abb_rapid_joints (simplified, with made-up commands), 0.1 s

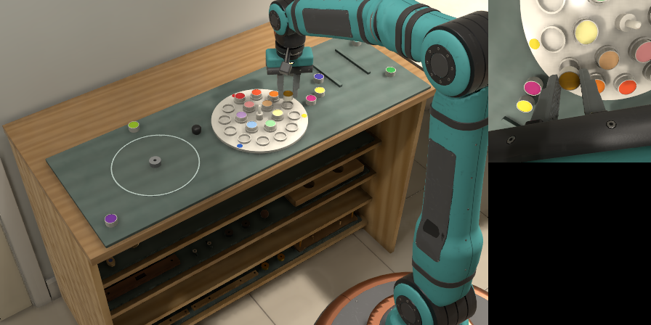R joints -8 3 113 0 64 26, 644 85 61, 0 0 -100, 31 95 0, 25. Camera -590 687 1123, 68 -26 -69, -38 -93 -2
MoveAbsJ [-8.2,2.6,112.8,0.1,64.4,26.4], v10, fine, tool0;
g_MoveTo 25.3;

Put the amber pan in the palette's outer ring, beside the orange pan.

MoveAbsJ [-8.2,2.7,113.1,0.1,64.1,26.4], v20, fine, tool0;
g_MoveTo 15.5;
